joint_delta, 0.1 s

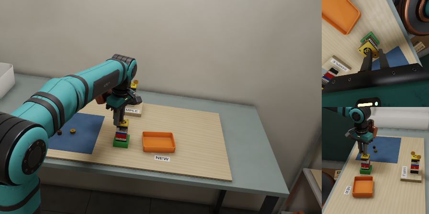R joints 3 -5 106 0 79 -80, 601 -25 952, 0 0 -100, -98 21 0, 20. Camera -322 -348 1652, 83 15 -53, 26 -96 13

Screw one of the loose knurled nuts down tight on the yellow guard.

R500500500501501869480
